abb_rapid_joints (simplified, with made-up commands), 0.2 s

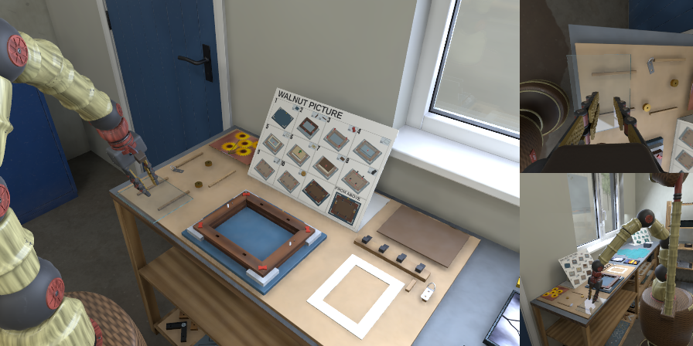R joints -37 -4 39 102 -19 32 -36, 476 282 856, 28 0 -96, 96 -2 28, 30. Torso joints 80. Camera -37 -628 1597, 61 54 -58, 66 -75 -2
MoveAbsJ [-37.4,-4.0,38.8,101.6,-18.8,32.0,-36.3], v10, fine, tool0;
g_MoveTo 30.0;
Set_torso [80.2];

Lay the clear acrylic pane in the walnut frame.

MoveAbsJ [-43.7,-13.9,48.0,104.9,-42.3,27.7,-9.3], v200, fine, tool0;
